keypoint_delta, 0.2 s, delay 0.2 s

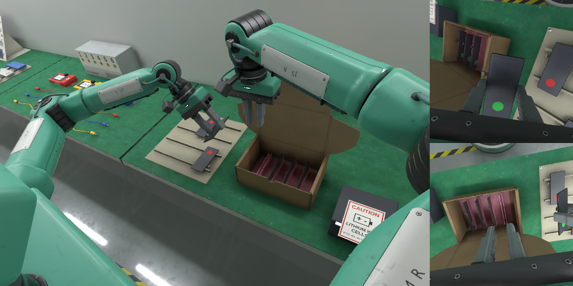R 33 411 489, 0 100 0, -85 0 52, 18. L -80 508 591, 53 79 -31, -70 62 36, 46. Base. Camera 1449, -11 69 71, 99 16 0

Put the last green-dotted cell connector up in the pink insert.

R500500500500500500500500500 L522531486584427450536396474 B500500500
